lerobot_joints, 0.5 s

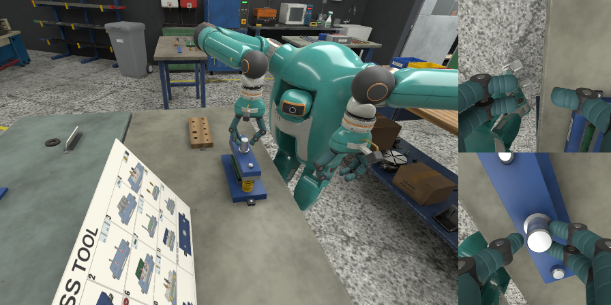R joints 113 33 -80 98 103 -85 134, 394 44 157, 2 -1 -100, 70 -72 2, 23, tips 0 -20 145, 12 23 147, -12 18 146. L joints 95 100 -72 126 -72 87 22, 347 330 176, 0 0 -100, 89 -45 0, 30, tips 0 24 130, 12 -23 131, -12 -23 131. Torso joints 471. Base. Camera 834 517 553, -51 -65 -57, -80 60 3
{"right_j1.pos": 113.3, "right_j2.pos": 32.5, "right_j3.pos": -79.7, "right_j4.pos": 97.8, "right_j5.pos": 103.4, "right_j6.pos": -85.0, "right_j7.pos": 134.3, "right_grip.pos": 19, "right_thumb_x.pos": 0.0, "right_thumb_y.pos": -19.9, "right_thumb_z.pos": 144.6, "right_index_x.pos": 11.5, "right_index_y.pos": 22.8, "right_index_z.pos": 147.3, "right_middle_x.pos": -11.5, "right_middle_y.pos": 18.4, "right_middle_z.pos": 145.9, "left_j1.pos": 94.6, "left_j2.pos": 99.8, "left_j3.pos": -71.9, "left_j4.pos": 126.3, "left_j5.pos": -72.0, "left_j6.pos": 87.3, "left_j7.pos": 21.6, "left_grip.pos": 24, "left_thumb_x.pos": 0.0, "left_thumb_y.pos": 23.9, "left_thumb_z.pos": 129.7, "left_index_x.pos": 11.5, "left_index_y.pos": -23.1, "left_index_z.pos": 130.8, "left_middle_x.pos": -11.5, "left_middle_y.pos": -23.3, "left_middle_z.pos": 131.1, "t1.pos": 470.5, "forward.pos": 0.0, "left.pos": 0.0, "turn_left.pos": 0.0}

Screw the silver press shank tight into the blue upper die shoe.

{"right_j1.pos": 109.7, "right_j2.pos": 32.1, "right_j3.pos": -75.5, "right_j4.pos": 98.1, "right_j5.pos": 100.4, "right_j6.pos": -88.9, "right_j7.pos": 74.5, "right_grip.pos": 18, "right_thumb_x.pos": 0.0, "right_thumb_y.pos": -19.5, "right_thumb_z.pos": 144.4, "right_index_x.pos": 11.5, "right_index_y.pos": 22.3, "right_index_z.pos": 147.1, "right_middle_x.pos": -11.5, "right_middle_y.pos": 18.4, "right_middle_z.pos": 145.4, "left_j1.pos": 94.4, "left_j2.pos": 99.7, "left_j3.pos": -72.0, "left_j4.pos": 126.2, "left_j5.pos": -72.1, "left_j6.pos": 87.2, "left_j7.pos": 21.6, "left_grip.pos": 24, "left_thumb_x.pos": 0.0, "left_thumb_y.pos": 24.4, "left_thumb_z.pos": 129.7, "left_index_x.pos": 11.5, "left_index_y.pos": -23.5, "left_index_z.pos": 130.9, "left_middle_x.pos": -11.5, "left_middle_y.pos": -23.9, "left_middle_z.pos": 131.0, "t1.pos": 471.0, "forward.pos": 0.1, "left.pos": 0.0, "turn_left.pos": 0.0}
